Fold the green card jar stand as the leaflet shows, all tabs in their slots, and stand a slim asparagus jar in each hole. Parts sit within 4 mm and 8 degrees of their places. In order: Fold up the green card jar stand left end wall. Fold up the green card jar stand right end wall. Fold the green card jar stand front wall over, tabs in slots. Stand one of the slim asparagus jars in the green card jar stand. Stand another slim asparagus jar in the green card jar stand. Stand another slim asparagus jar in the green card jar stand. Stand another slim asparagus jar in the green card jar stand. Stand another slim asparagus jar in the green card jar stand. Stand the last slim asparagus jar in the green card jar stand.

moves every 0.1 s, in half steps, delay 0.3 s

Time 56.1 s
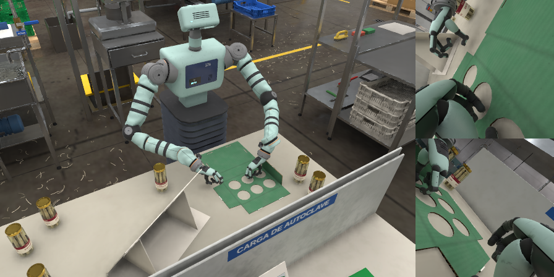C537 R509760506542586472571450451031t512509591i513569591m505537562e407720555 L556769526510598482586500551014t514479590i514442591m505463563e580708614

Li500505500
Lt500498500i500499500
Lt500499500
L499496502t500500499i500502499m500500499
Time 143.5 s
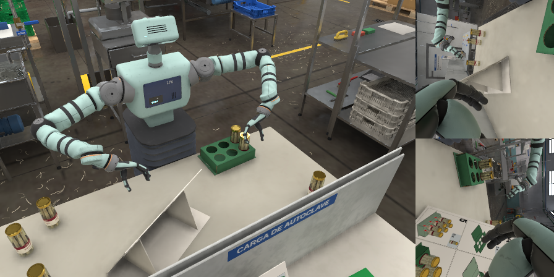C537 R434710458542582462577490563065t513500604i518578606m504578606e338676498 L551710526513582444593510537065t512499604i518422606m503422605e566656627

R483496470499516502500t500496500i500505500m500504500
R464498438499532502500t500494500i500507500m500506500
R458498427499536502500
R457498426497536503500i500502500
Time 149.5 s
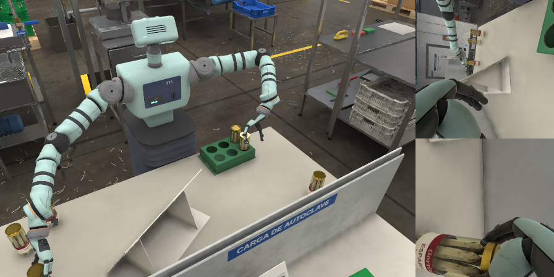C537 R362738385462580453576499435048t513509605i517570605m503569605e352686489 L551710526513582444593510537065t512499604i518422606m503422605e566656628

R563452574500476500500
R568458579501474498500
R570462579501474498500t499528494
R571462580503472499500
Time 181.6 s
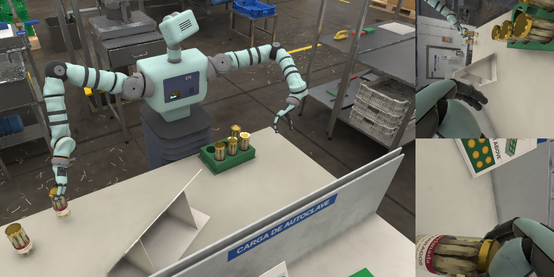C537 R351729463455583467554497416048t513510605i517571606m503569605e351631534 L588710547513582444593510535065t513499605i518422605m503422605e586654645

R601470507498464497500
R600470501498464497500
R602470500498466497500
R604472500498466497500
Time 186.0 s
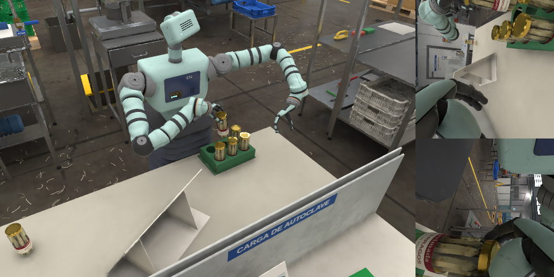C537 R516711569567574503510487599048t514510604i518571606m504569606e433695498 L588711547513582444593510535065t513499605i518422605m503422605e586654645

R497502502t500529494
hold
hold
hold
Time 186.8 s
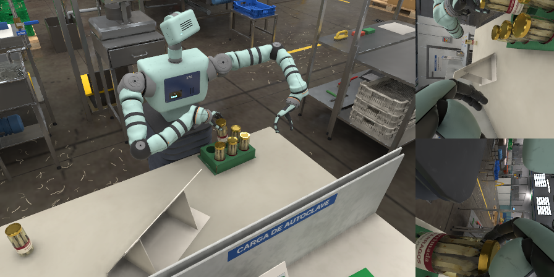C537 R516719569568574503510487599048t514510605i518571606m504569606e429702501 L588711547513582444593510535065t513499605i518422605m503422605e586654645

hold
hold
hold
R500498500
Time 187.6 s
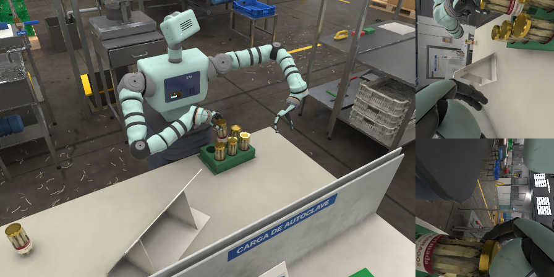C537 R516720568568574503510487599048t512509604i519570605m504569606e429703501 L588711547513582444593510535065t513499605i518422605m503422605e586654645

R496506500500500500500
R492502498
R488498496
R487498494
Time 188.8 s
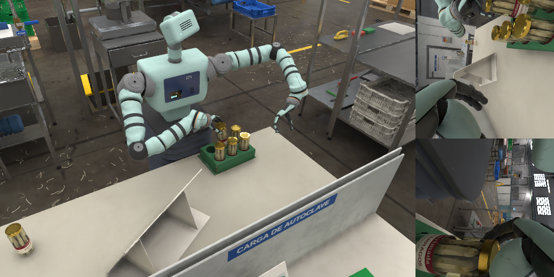C537 R515724567567574503510487599047t513510604i518571606m504569606e427705502 L588711547513582444593510535065t513499605i518422605m503422605e586654645

hold
hold
R502484503
R509474506
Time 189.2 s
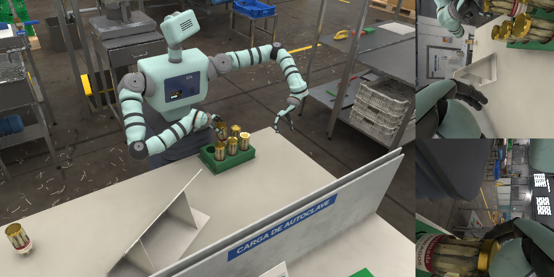C537 R515723567567574503510487599047t513510604i518571606m504569606e427704501 L588711547513582444593510535065t513499605i518422605m503422605e586654645

R505480508
hold
R497494502t502528494
hold
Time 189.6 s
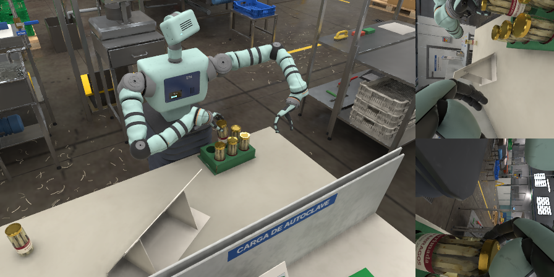C537 R517720568567574503510487599048t513510604i519571606m504569606e429702501 L588711547513582444593510535065t513499605i518422605m503422605e586654645

hold
R496498500
R494502502
R494504502
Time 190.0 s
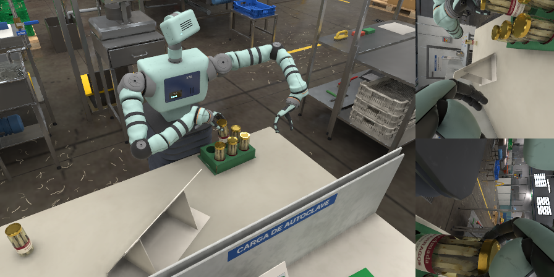C537 R517720568567574503510487599048t513510604i519571606m504569606e430702501 L588711547513582444593510535065t513499605i518422605m503422605e586654645

R496506500
R496504500
R490500499
R488498496
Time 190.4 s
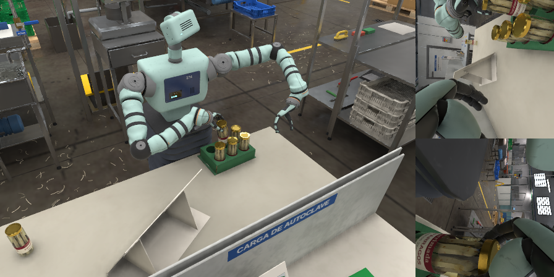C537 R517721568567574503510487599048t514510604i519571606m504569606e429703501 L588711547513582444593510535065t513499605i518422605m503422605e586654645

R488498496
R493502500
R497506502
R498506501
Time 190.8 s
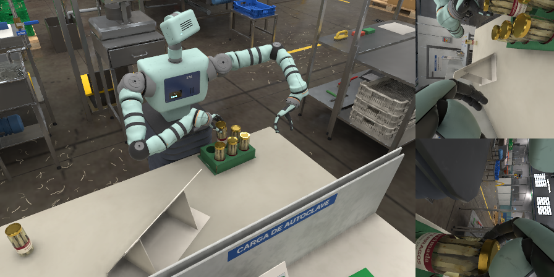C537 R515722567567574503510487599048t514510604i519571606m504569606e428703501 L588711547513582444593510535065t513499605i518422605m503422605e586654645

R499506503
hold
hold
R496496500
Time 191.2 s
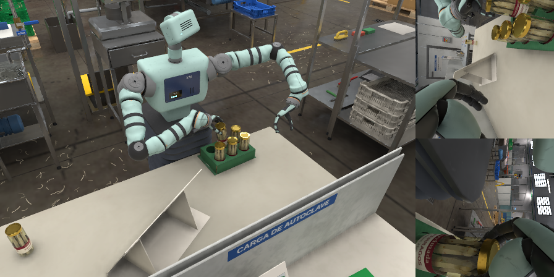C537 R515725567567574503510487599048t514510604i519571606m504569606e427704501 L588711547513582444593510535065t513499605i518422605m503422605e586654645

hold
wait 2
R507508507494500509500
R516524514488500519500
R517530515487500520500
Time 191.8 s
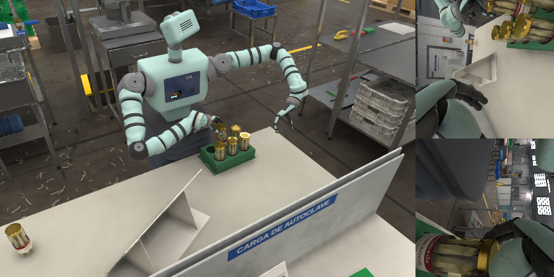C537 R515725567567574503510487599048t514510604i519571606m504569606e427705502 L588711547513582444593510535065t513499605i518422605m503422605e586654645

R513530513486500519500
R506526510490500514500
R500520507495500508500
R496510505
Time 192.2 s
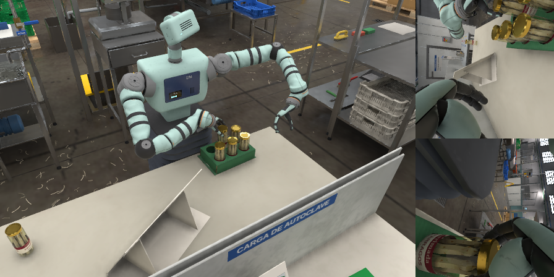C537 R518731570559581497511495599048t514510604i518571606m504569606e435703503 L588711547513582444593510535065t513499605i518422605m503422605e586654645

R496504500
R496500500
hold
hold
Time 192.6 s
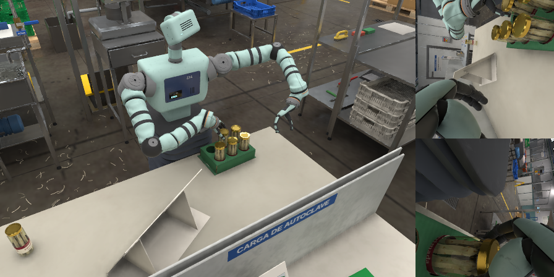C537 R520736571553584493511501599048t514510604i518571606m504569606e440702505 L588711547513582444593510535065t513499605i518422605m503422605e586654645

R498500501t500522496i499486498m500492498
R498502501t500507500i500495500m500497500
Rt500499500i500501500m500501500
Ri500502500
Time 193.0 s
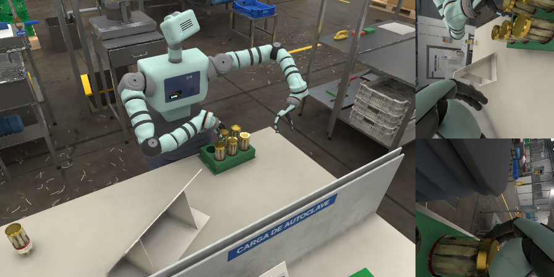C537 R520737571553584493511501599048t514510604i518571606m504569606e440703505 L588711547513582444593510535065t513499605i518422605m503422605e586654645

Rt501499500i500503500m500502500
Rt500499500i500503500m500503500
R497498502t500494500i500505500m500506500
Rt500492500i500507500m500507500
Ri500504500
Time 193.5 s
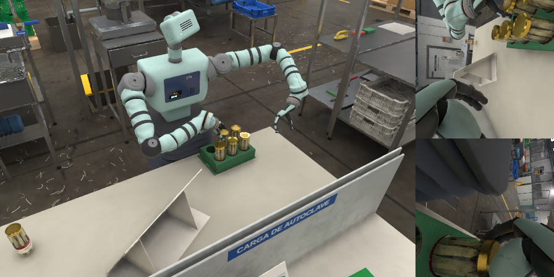C537 R520738571553584493511501599052t513507604i518573606m504571606e440703505 L588711547513582444593510535065t513499605i518422605m503422605e586654645

Rt499498500i499501500
R496482498t499496500i499503500m500505500
R493452497500502500500t499496500i500505500m500506500e507476489
R494434490500506500500t500496500i500505500e507464481
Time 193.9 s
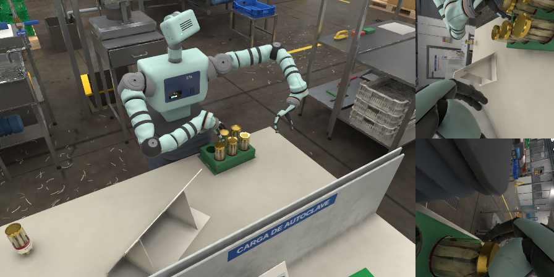C537 R520738571553584493511501599066t513499605i518579606m504577606e440703505 L588711547513582444593510535065t513499605i518422605m503422605e586654645

R499430472498510501500e502456477
R506434454498518501500
R514436437500524500500
R511442424499528498500
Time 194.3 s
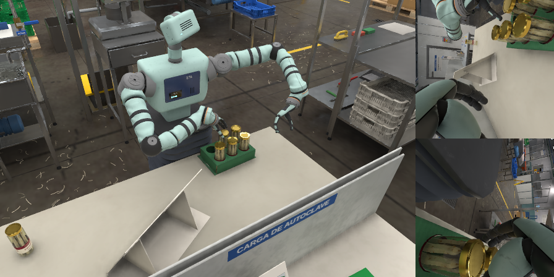C537 R519729570553584492513501599075t512495604i518584606m504583606e440698502 L588711547513582444593510535065t513499605i518422605m503422605e586654645

R503450418499530498500
R491462414499530498500
R475476412497532499500
R462488410497532499500
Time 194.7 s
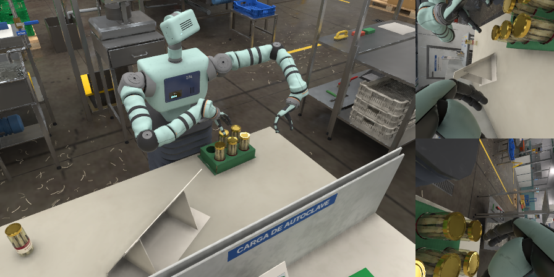C537 R522716556551584482530502595077t513495604i518584606m504584606e438688497 L588711547513582444593510535065t513499605i518422605m503422605e586654645

R455494410497530499500
R452496409497530499500e425500493
R451498408497532499500
R451498408500532500500
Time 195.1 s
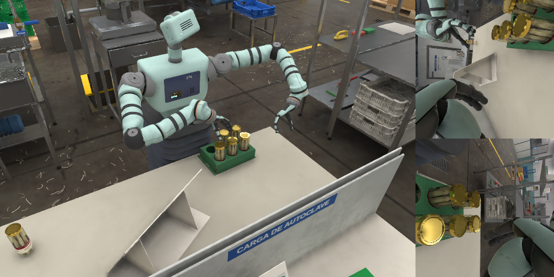C537 R518710535546584470552502585077t513495604i518584606m504584606e425682491 L588711547513582444593510535065t513499605i518422605m503422605e586654645

R452498409500530500500
R451498411497530499500
R447498413497532499500
R442498419497532499500
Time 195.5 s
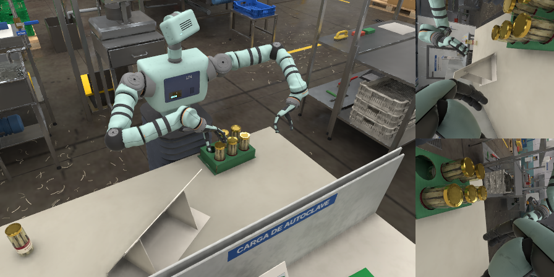C537 R508710514538583460571503571077t513495604i518584606m504584606e408681490 L588710547513582444593510535065t513499605i518422605m503422605e586654645

R432498427497530499500
R421498439497530499500
R413498448498532501500
R406496453498532501500
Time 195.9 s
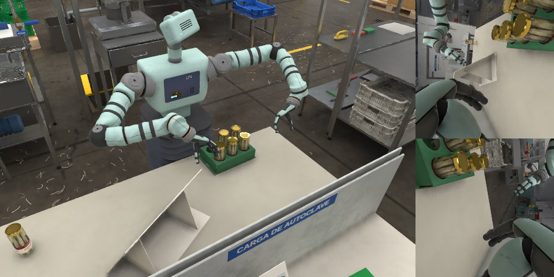C537 R497710494527583451585503552077t513495604i518584606m504584606e394678492 L588711547513582444593510535065t513499605i518422605m503422605e586654645

R405498454497532499500
R428498468497524499500
R465498486
hold
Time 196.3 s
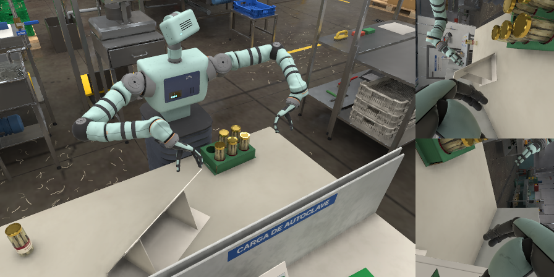C537 R478710480515582445595503531077t513495604i518584606m504584606e377673497 L588710547513582444593510535065t513499605i518422605m503422605e586654645

hold
hold
hold
hold
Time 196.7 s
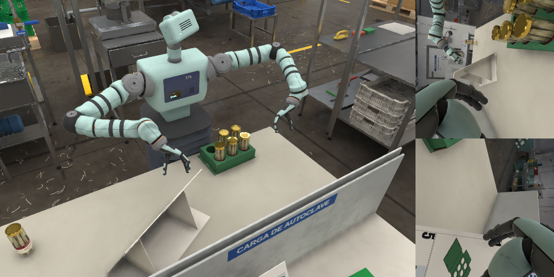C537 R468710475509581443598503520077t513495604i518584606m504584606e369670501 L588710547513582444593510535065t513499605i518422605m503422605e586654645

hold
R499498503
hold
hold
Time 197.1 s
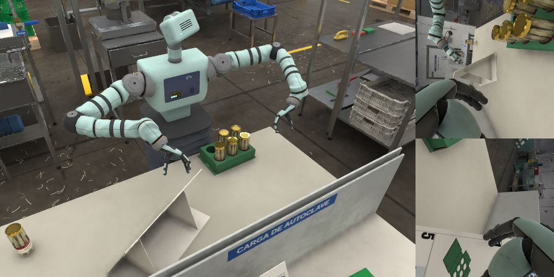C537 R469710476509581443598503520077t513495604i518584606m504584606e369670501 L588710547513582444593510535065t513499605i518422605m503422605e586654645

hold
R458496482500514500500
R416498461500528500500
R403498455499530498500
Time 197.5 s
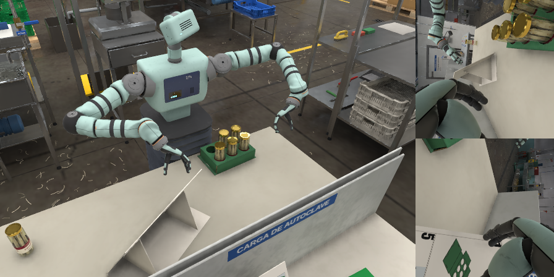C537 R469710476509581443598503520077t513495604i518584606m504584606e370670501 L588711547513582444593510535065t513499605i518422605m503422605e586654645

R404498457499530498500
R404498457498532501500
R406498455498532501500
R404496461498532501500
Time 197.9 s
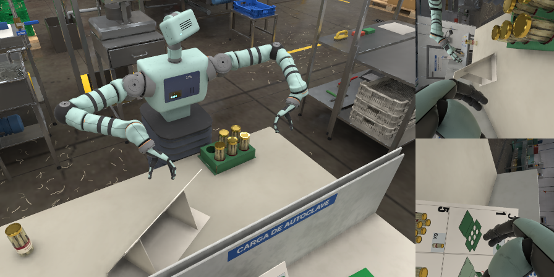C537 R452710467499581442600502502077t513495604i518584606m504584606e361663508 L588710547513582444593510535065t513499605i518422605m503422605e586654645

R404496471498532501500
R401498485497530499500
R398498496499530498500
R397496506500532500500
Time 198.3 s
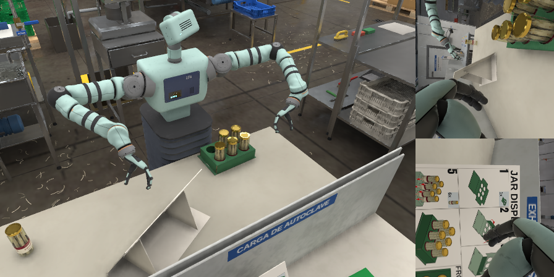C537 R430710457485581443597502477077t513495604i518584606m504584606e353652517 L588711547513582444593510535065t513499605i518422605m503422605e586654645

R396498511498532501500
R396498511498530501500
R396498507500532500500
R398498496500532500500
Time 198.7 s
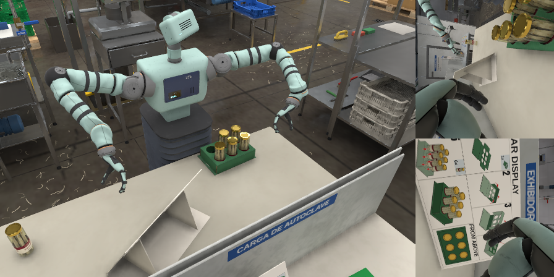C537 R407710456472580447589501455077t513495604i518584606m504584606e352635528 L588710547513582444593510535065t513499605i518422605m503422605e586654645

R401498485498532501500
R404498471498532501500
R405498458498532501500
R407500450498530501500
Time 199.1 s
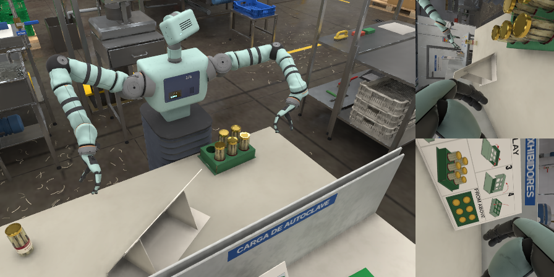C537 R384710455461580455576500436077t513495604i518584606m504584606e353627536 L588710547513582444593510535065t513499605i518422605m503422605e586654645

R412500447497530499500
R414508446497532499500
R418520445498532501500
R423532445498532501500
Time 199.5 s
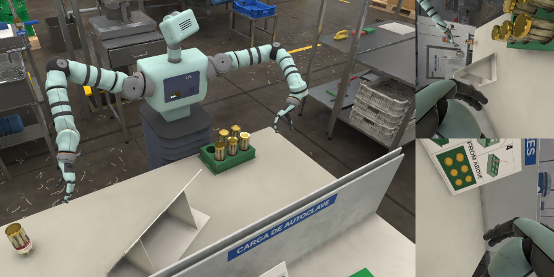C537 R363711445452580464559500419077t513495604i518584606m504584606e353628534 L588710547513582444593510535065t513499605i518422605m503422605e586654644

R424542444498532501500
R426550443498530501500
R435550446497528499500
R464530469498518501500
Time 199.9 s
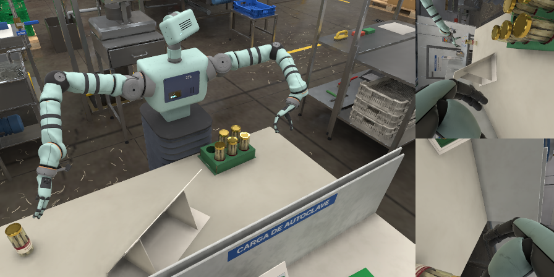C537 R345716432445580476538499408077t513495604i518584606m504584606e351639527 L588710547513582444593510535065t513499605i518422605m503422605e586654645

R490510492
hold
hold
hold
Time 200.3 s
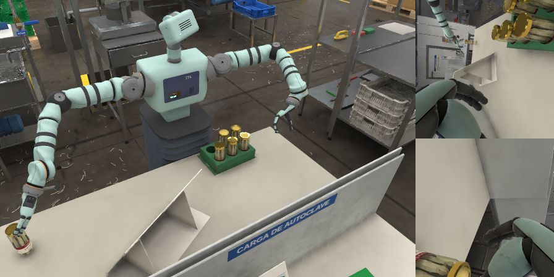C537 R334725423442580485522498402077t513495604i518584606m504584606e351657519 L588710547513582444593509535065t513499605i518422605m503422605e586654645

hold
R502498499
R503498501
hold
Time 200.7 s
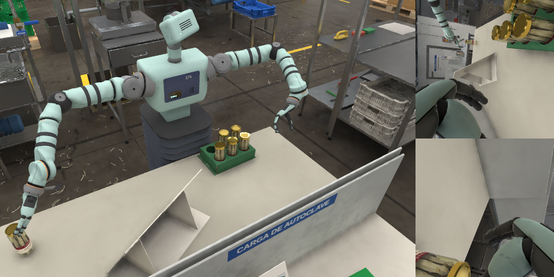C537 R334725424441580485522498403077t513495604i518584606m504584606e351658519 L588710547513582444593510535065t513499605i518422605m503422605e586654645

hold
R484516508t500503500i500498500m500498500
R465534512t500505500i500496500m500496500
R463538509
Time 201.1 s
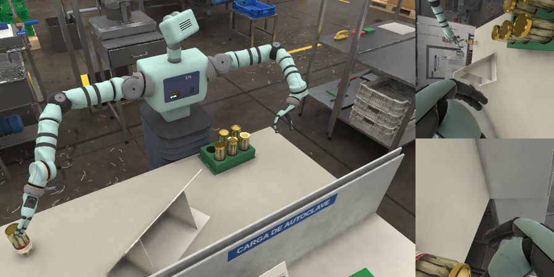C537 R335725423441580485522498403077t513495604i518584606m504584606e351658519 L588710547513582444593510535065t513499605i518422605m503422605e586654645

R467538504t500504500i500497500m500496500
R471536499t500504500i500497500m500496500
R476532499t500505500i500497500m500496500
R487516499i500497500m500495500
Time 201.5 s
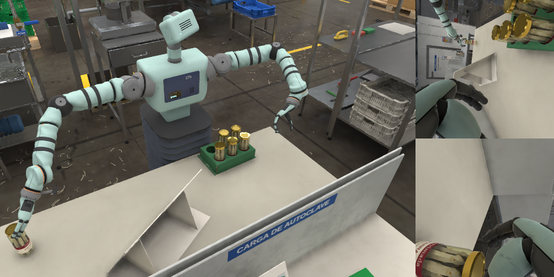C537 R328733424442580485522498403068t513499605i518580606m504580606e351662518 L588710547513582444593510535065t513499605i518422605m503422605e586654645

R497502499t500504500i500497500m500495500
Rt500504500i500497500m500495500
Rt500504500i500497500m500495500
Rt500504500i500497500m500495500
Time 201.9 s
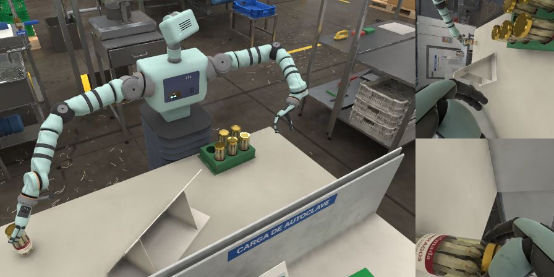C537 R324739424442580485522498403060t513504605i518577606m504575606e352669517 L588710547513582444593510535065t513499605i518422605m503422605e586654645

R499496503t500499500i500497500m500495500
Ri500496500m500500499
hold
Ri500496500
Ri500496500
